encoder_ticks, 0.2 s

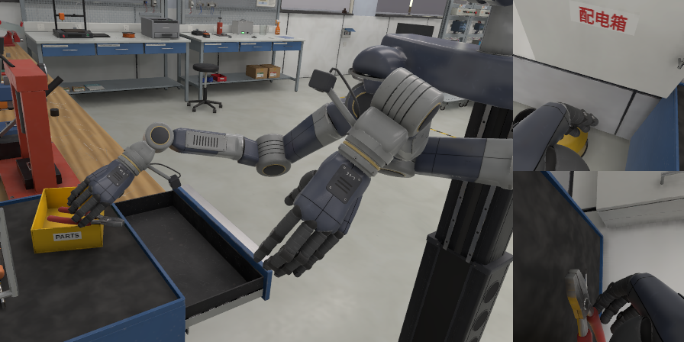R joints 61 53 -50 61 68 -50 -89, 640 -496 216, 52 -40 -75, 67 74 7, 41, tips 14 18 124, 22 76 125, 5 73 126, -12 66 122, -27 68 109. L joints -72 81 60 105 -63 -92 28, 498 -4 417, 14 -60 -79, -79 -55 27, 96, tips 15 12 123, 21 -106 124, 4 -106 125, -13 -107 122, -28 -104 102. Torso joints 737. Camera 837 382 729, -55 -73 -41, -82 57 8
2741,2650,1484,2736,2818,1478,1040,41,14,18,124,22,76,125,5,73,126,-12,66,122,-27,68,109,1229,2971,2731,3239,1327,1001,2371,96,15,12,123,21,-106,124,4,-106,125,-13,-107,122,-28,-104,102,737

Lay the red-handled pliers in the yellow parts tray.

2733,2655,1483,2728,2726,1529,1156,26,18,53,113,21,54,120,5,58,121,-12,66,122,-27,68,109,1229,2971,2732,3240,1327,1001,2371,96,15,12,123,21,-106,124,4,-106,125,-13,-107,122,-28,-104,102,737
